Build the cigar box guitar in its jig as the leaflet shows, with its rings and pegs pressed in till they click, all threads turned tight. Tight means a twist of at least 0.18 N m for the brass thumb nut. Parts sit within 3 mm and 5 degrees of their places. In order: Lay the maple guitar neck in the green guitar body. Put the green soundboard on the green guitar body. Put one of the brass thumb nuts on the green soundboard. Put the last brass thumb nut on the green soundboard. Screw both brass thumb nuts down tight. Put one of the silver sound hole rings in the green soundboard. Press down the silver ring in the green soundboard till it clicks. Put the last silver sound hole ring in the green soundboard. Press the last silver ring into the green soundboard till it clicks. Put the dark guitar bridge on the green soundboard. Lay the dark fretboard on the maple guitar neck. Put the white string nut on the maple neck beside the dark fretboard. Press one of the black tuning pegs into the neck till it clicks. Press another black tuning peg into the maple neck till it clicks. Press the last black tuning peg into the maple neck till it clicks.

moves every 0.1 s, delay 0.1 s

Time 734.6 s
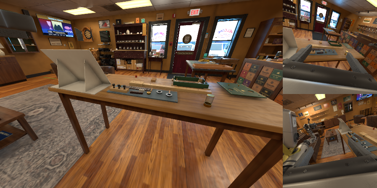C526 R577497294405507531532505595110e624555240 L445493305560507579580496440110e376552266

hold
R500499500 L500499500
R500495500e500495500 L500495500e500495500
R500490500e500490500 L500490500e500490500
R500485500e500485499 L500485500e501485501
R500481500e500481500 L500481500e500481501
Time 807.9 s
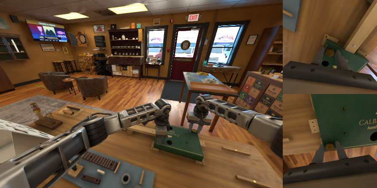C526 R579616354500600500403500522035e590550284 L523616339500600499509501600035e458564309

R500500500
hold
R500500500500504500493 L500500500500504500493
R500500500500523500504 L500500500500523500504
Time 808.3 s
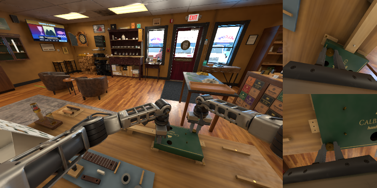C526 R579616354500600500403500523024e590550284 L523616339500600500510500600023e458564309

R500500500500544500500 L500500500500544499500
R500500500500555500500 L500500500500555499500
R500500500500557500500 L500500500501557499500
R500500500500557500500 L500500500501557499500
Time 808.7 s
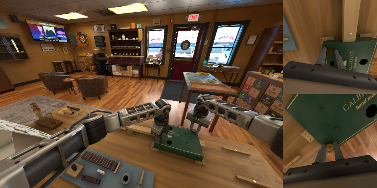C526 R579616354500600500435500576024e591550284 L523616339500600499567501574023e457562309

R500500500500557500500 L500500500501557499500
R500500500500557500500 L500500500501557499500
R500500500499557500500 L500500501501557499500
R500500500499557500500 L500500501500557499500
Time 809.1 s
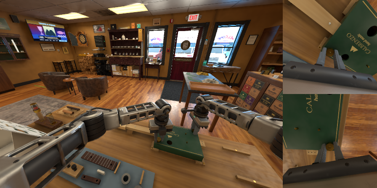C526 R579616354500600500513500599024e591551283 L523616339500600500600500500023e457559310

R500500500500557500500 L500500501500556499500
R500500499500557500500 L500500500500556499500
R500500499499557500500 L500500500500557499500
R500500500499557500500 L501500500500557499500
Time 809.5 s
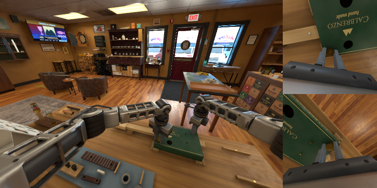C526 R579616354500600500582500557024e591551283 L522616339499600500568500426023e457557311

R500500500500557500500 L501500500500557499500
R500500500500557500500 L501500500500557499500
R500500500500557500500 L501500500500557499500
R500500500500557500500 L501500500500557499500
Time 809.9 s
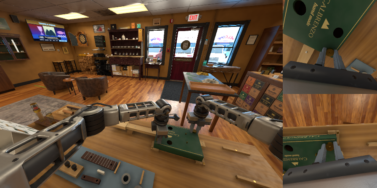C526 R579616354500600500597500477024e591552283 L522616340499600500491500400023e457555312

R500500500500557500500 L501500500500557499500
R500500500499557500500 L501500500500557499500
R500500500499557500500 L501500500500557499500
R499500500500557500500 L500500499500557499500
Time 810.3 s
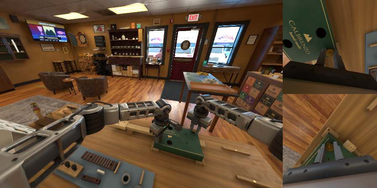C526 R579616354500600500548500412024e590552283 L523616340499600500420499440023e457553312

R499500500500557500500e501497499 L500500499500557499500
R499500500500557500500 L500500499500557499500
R500500500499557500500 L500500499500557499500
R500500500499557500500 L500500499499557499500
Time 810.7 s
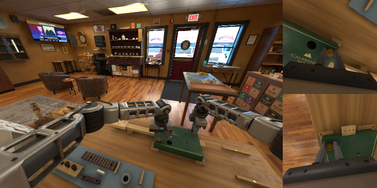C526 R579616354500600500467500406024e591552283 L523616340500600500402500519023e457552312

R500500500500553500500 L500500499499554500500
R500500500500534500500 L500500499500534500500
L500500499500513500500
hold
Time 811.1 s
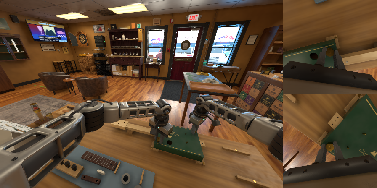C526 R579616354500600500419500442024e590552283 L523616340500600500431500572023e457551312

hold
R500500500500498500512 L499500500500497500512
R500500500500493500500 L499500500499492500500
R500500500500474500500 L500500500499474500500
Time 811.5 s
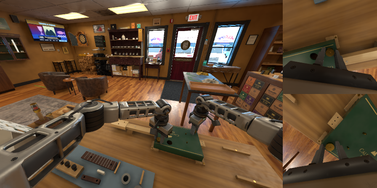C526 R579616354500600500420500440036e590552283 L523616340500600500430500571035e457551312

R500500500500455500500 L500500500500455500500e499506499
R500500500500446500500 L500500500500445500500
R500500500500444500500 L499500500500443501500
R500500500500443500500 L500500500500443501500
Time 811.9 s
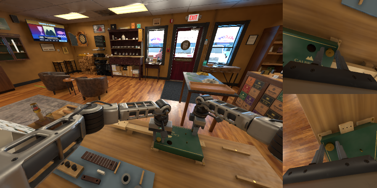C526 R579617354500600500472500404036e590552283 L523616339500600500401500514035e456553312

R500500500500443500500 L500500500500444500500
R500500500500443500500 L500500500500444500500
R500500500500444501500 L500500500500443500500
R500500500500444501500 L500500500499443500500
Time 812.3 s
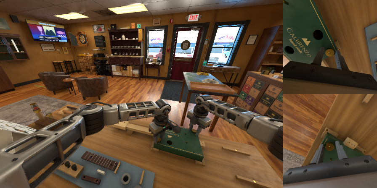C526 R579617354500600499553500415036e590551284 L523616339500600500423500437035e456554312

R500500500501443500500 L500500500499444500500
R500499500501443500500 L500500501500444501500
R501500500500444500500 L500500500500443501500
R500500500500444500500 L500500500500443500500
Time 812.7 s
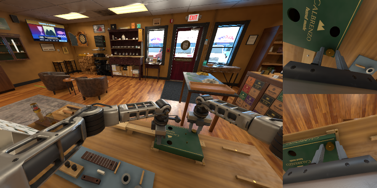C526 R579616354499600500598501481036e591551283 L523616340500600500495500400035e457555311

R499500500500443500500 L499501500500444500500
R500500500500443500500 L500500500500444500500
R500500500500444500500 L500500500500443500500
R500500500501444501500 L500500500499443500500e501508498
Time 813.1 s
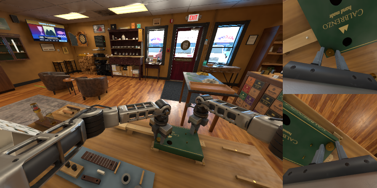C526 R579617354500600499580500560036e590551284 L523616340500600500570500429035e456556311

R500500500500443501500 L500500500499444501500
R500501499500443500500 L500500499500444501500
R500500500500444500500 L501500500500443500500
R501500500500444500500 L500500500500443500500
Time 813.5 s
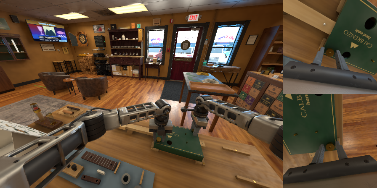C526 R579617354500600500510500600036e590551284 L523616339500600500600500504035e457559310

R500500500500443500500 L500500500499444501500
R500500500501443500500 L500500500499444501500
R500500500501444500500 L500500500500443500500
R500500500500444500500 L500500500500443500500
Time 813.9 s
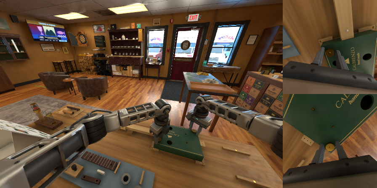C526 R579617354500600500433500574036e591550283 L523616340500600499565500576035e457561309

R499500500500447500500 L500500500500447500500
R500500500500466500500 L500500500500467500500
R500500500 L500500500500488500500
hold
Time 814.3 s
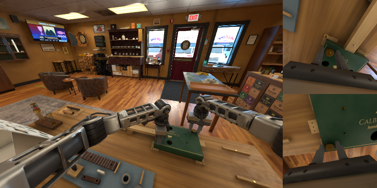C526 R579617354500600500403500523036e591550283 L523616340500600500510500600035e457564309

R500500500500500500483 L500501500500500500483
hold
R500500500
hold
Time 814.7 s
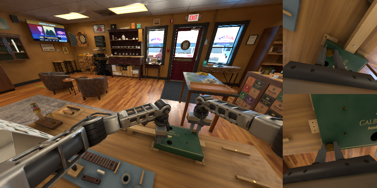C526 R579617354500600500403500523024e591550283 L523616340500600500509500600023e457564309

R500500500500504500500 L500500500500504500493
R500500500499522500493 L500500500500522500504
R500500500499541500504 L500500500500542500500
R500500500500551500500 L500500500500552500500
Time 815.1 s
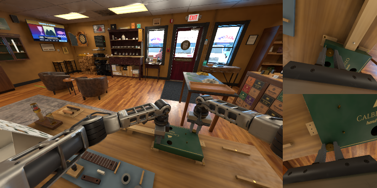C526 R579617354500600500410500543024e591550284 L523616340500600500530500595023e457563309

R500500500500553500500 L500500499500554500500
R500500500500553500500 L500500499500555500500
R500500500500553500500 L500500499501555500500
R501500500500553500500 L500500499501555500500
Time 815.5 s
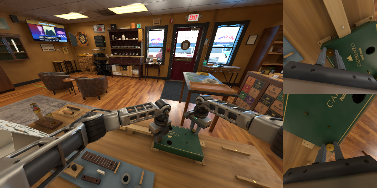C526 R579617354499600500465500594024e591550283 L523616340500600500589500545023e457560310

R501500500499553500500 L500500499500555500500
R501500499499553500500 L500500499500554500500
R501500499500553500500 L500500499500554499500
R501500499499553500500 L500500500500555499500
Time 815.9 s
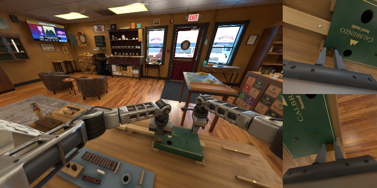C526 R579617354500600500541500591024e590551283 L523616339500600500595500468023e457558311

R500500500499553500500 L500500500500555499500e499498501
R500500500500553500500 L499500500500554500500
R500500500500553500500 L499500500500554500500
R500500500499553500500 L499500500500554499500
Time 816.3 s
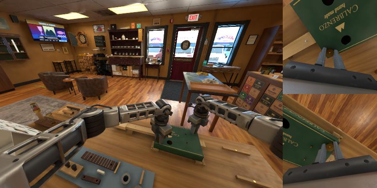C526 R579617354500600500593500536024e591551283 L523616339500600500543500410023e457556311

R500500500499553500500 L499500500500555499500
R500500500500553500500 L499500500500555500500
R499500499500553500500 L499500500501554500500
R499500500500553500500 L499500500501554500500
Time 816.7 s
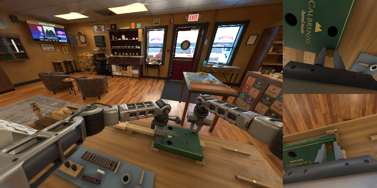C526 R579617354499600500592500460024e590551283 L523616339500600499465499407023e456554312

R499500500500553500500 L499500500501555500500
R499500500499553500500 L500500500500555500500
R499500500499553500500 L500500500500554499500
R499500500499553500500 L500500500500554499500
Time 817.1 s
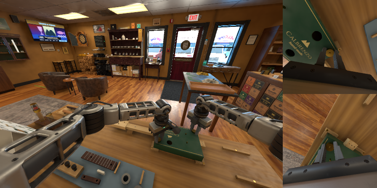C526 R579617354499600500537500407024e591552283 L523616339500600500408500460023e457553312

R499500500499553500500 L500500500500555499500
R499500500499553500500 L500500500500555499500
R499500501500550500500 L500500500500552499500
R499500501500533500500 L501500500500534500490
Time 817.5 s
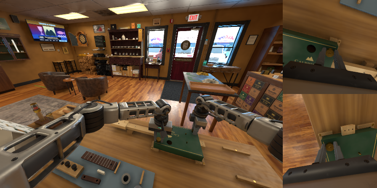C526 R579617354500600499464499407025e590552283 L522616340500600499407500536026e457552312

R501500500500514500490 L501500500500514500490
R501500500500504500490 L501500500500503500490
R501500500500501500490
hold
hold
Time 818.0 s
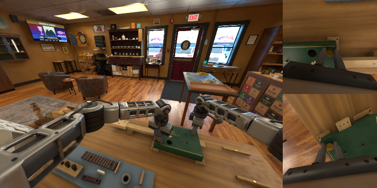C526 R579617354500600500446500416025e590552283 L523616340500600500416500554024e457551312

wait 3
R500500500
hold
hold
R500500500500501500510 L500500499500500499510
hold
L500500500500500500500
hold
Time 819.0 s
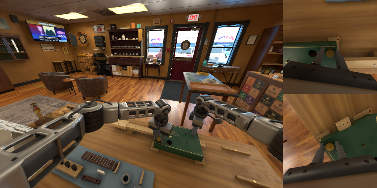C526 R579617354500600500445500416035e590552283 L523616339500600500416501554034e456551312

L500493500
L499479500
L496472501500496500500
L490475502499489500500
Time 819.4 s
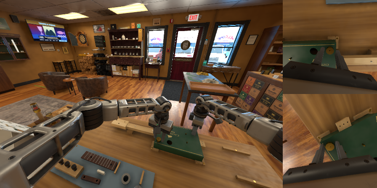C526 R579617354500600500445500416035e590552283 L522611339500600500416500554034e456549313

R500493500 L485483503497481499500
R500479500 L482491503496475498500
R495471497500496500503 L480496503496471499500
R485473490500489498500 L478499503496470499500
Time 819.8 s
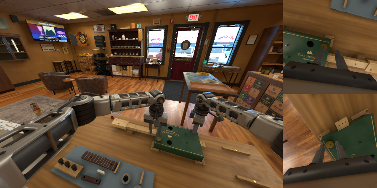C526 R579611354500600500445500416035e591551283 L516604341502600496404503526034e450546314

R476482483500482496500 L478500504496470499500
R467492477500475495500 L478501504496470499500
R462499474500471495505 L478500504496470499500
R460501473500470495500 L478500504496469498500
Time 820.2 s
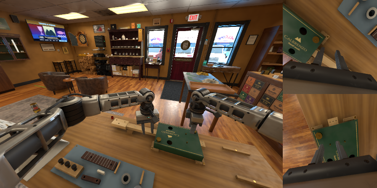C526 R567605346505600501473503404043e596547281 L506604342507600493402505482034e440547314

R460501473499471495500 L478499504496469498500
R459500473499471495500e495495504 L478500505496470499500
R459500474500471495505 L478500505496470499500
R459500474500470495500 L478500504496470499500
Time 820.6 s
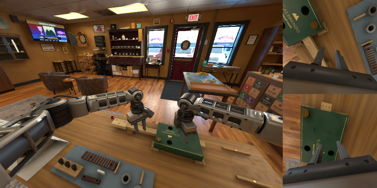C526 R550605334512599505516503401048e595547281 L497604344513599491420505440034e429548312

R459501474500470495500 L478500504496470499500
R459501474501471495500 L478500505496470499500
R459500475502471496500 L478500505496470498500
R458500475503471497500 L478499505497470498500
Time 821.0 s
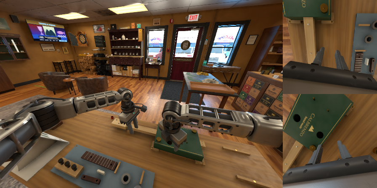C526 R532605323516598513557501418048e590546285 L488604346518598493454502411034e419549309

R458500475505471498503 L478500506499470498500
R458501475505471498500 L478500507501470497500
R458500475505471498500 L478500507502470497500
R457500474505470498500 L477499507502470497500
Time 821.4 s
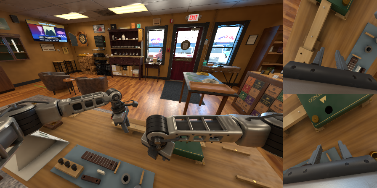C526 R514605313512596526587503450051e581545289 L478604349524597502497503400034e409549304

R456500474505470499500 L477499507502469497500
R456500474505471499500 L477500507502469497500
R458502476505471498500e467497506 L477500507502470497500
R460504478505471498500e470496505 L477500507502470497500
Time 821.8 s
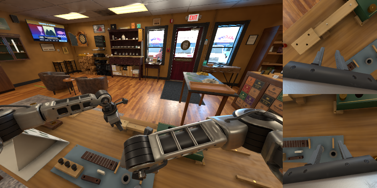C526 R496605301500593536600503492051e568545293 L468604352524596516541505409034e400549298

R467511485504477499500e476500503 L476500506503470497500
R478520496502487499500 L476500506503470497500
R488520503500495500500 L476499507502469497500
R495511502 L476500507502469497500
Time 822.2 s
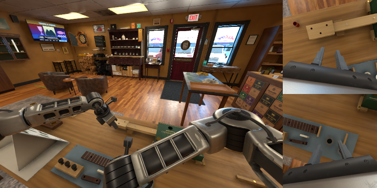C526 R484611297492592539598500520051e557545294 L458603354518594530577505436034e393549293

L475500506502470497500
L475499506502470497500
L475499506502470497500
L475500505503470497500
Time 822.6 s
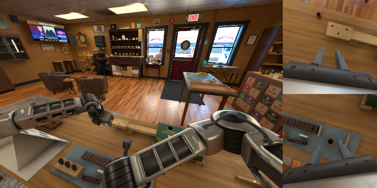C526 R483613297491592539598501521051e556547294 L447603357507592539597503476034e389549289

L480500504502476497500
L490500502501488499500
hold
L501500500500500500500
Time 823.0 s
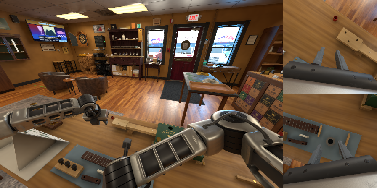C526 R483613297491592539598501520051e556547294 L441603358499591542600500503034e388549287

hold
R500506502 L500500500
R500517505501500499500
R499524508
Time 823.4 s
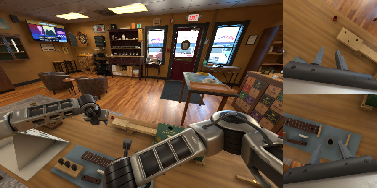C526 R483614298491592539598501520051e556548294 L441603358499591542600500503034e388549287

R498524508
R498518507
R499511505
R500505502
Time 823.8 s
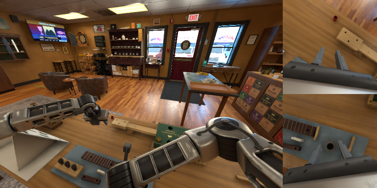C526 R482623301492592540598500520051e555553293 L441603358499591542600500503034e388549287

hold
hold
R500500500500500500492
hold
hold
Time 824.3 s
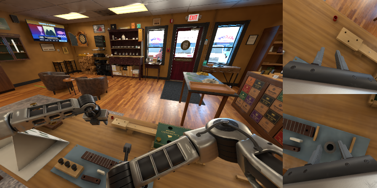C526 R482624301492592539598500520049e555553293 L441603358499591542600500503034e388549287

hold
R500500500500500500460
R500500500500500500460
R500500500500500500490
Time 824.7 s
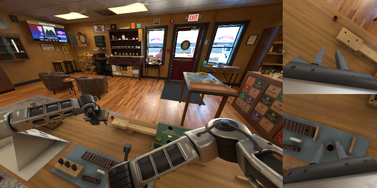C526 R482624301492592539598500520035e555553293 L441603358499591542600500503034e388549287

R500500500500500500490
R500500500500500500490
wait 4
R500485500
R501470501
R506462504
R513463509
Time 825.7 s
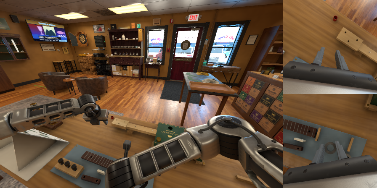C526 R483618301492591540598500521035e556550293 L441603358499591542600500503034e388549287

R527473518
R538485525e541484495
R545494530e545488492
R546499531e545493488
